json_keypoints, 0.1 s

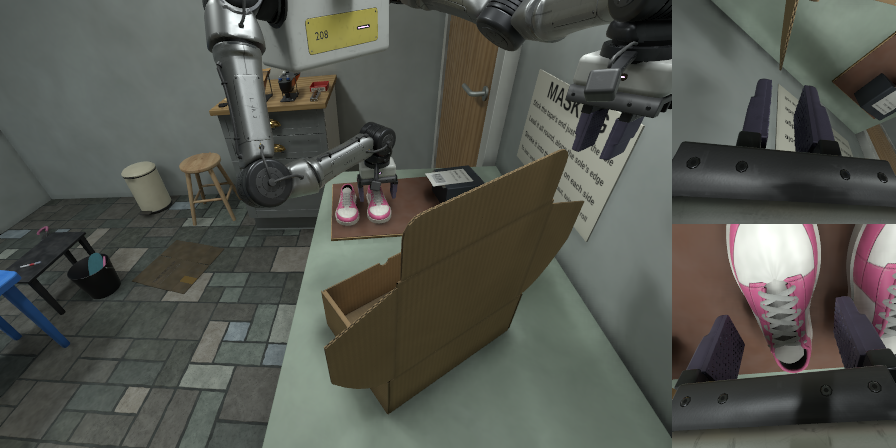R 186 8 61, -6 4 -100, -54 -84 0, 82. L 665 -22 365, 0 0 -100, -99 10 0, 24. Base. Camera 796 -522 564, -68 42 -60, 58 81 -9
{"right": {"points": [193.3, 3.3, 181.1, 213.6, 50.6, 61.3, 158.7, -35.3, 61.5]}, "left": {"points": [664.6, -21.8, 485.4, 643.0, -20.1, 365.4, 686.3, -24.5, 365.4]}, "base": [0.0, 0.0, 0.000]}

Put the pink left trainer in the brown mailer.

{"right": {"points": [192.9, 3.0, 160.8, 203.0, 34.3, 41.1, 168.9, -18.8, 41.0]}, "left": {"points": [664.4, -21.8, 485.3, 642.7, -20.0, 365.3, 686.1, -24.4, 365.3]}}
